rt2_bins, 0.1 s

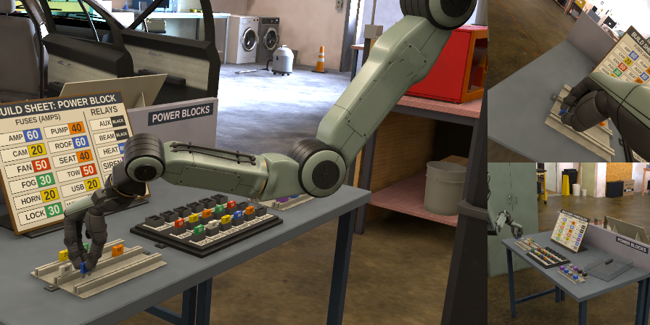R 519 494 61, 0 1 -100, 100 2 0, 3, tips 20 44 148, 31 65 150, 8 66 149, -13 49 76. Base. Camera -454 1342 613, 57 -78 -25, -80 -60 8

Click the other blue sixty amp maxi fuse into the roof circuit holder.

0 129 116 138 128 128 128 255 128 128 128 128 128 128 128 128 128 128 128 127 128 128 128
